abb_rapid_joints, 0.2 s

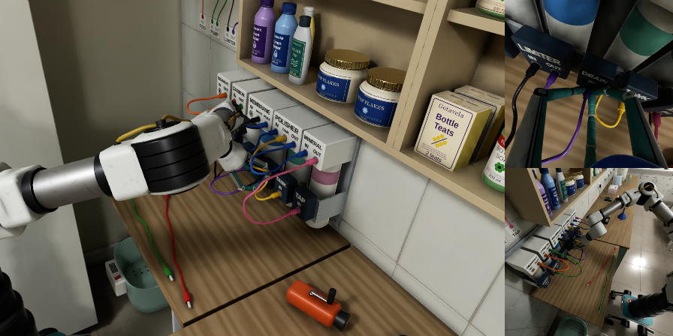R joints 123 37 -123 96 -109 50 -13, 735 -142 111, 67 3 -74, -9 -99 -12, 7, tips 0 -14 197, 6 6 198, 0 7 194. Torso joints 293. Base. Camera 126 -899 780, 51 67 -54, 82 -57 8
MoveAbsJ [122.8,37.0,-123.2,95.8,-108.7,49.6,-12.9], vmax, fine, tool0;
g_MoveTo 7.1;
Set_thumb [0.0,-14.2,197.3];
Set_index [5.7,6.4,197.9];
Set_middle [0.1,7.1,194.3];
Set_torso [293.4];
Set_base [0.0,0.0,0.0];

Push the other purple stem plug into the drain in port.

MoveAbsJ [123.0,37.2,-123.1,95.7,-107.4,50.0,-14.1], vmax, fine, tool0;
g_MoveTo 44.8;
Set_thumb [0.0,18.8,183.1];
Set_index [-30.5,-17.6,174.0];
Set_middle [28.2,-15.9,176.2];
Set_base [0.3,0.0,0.0];
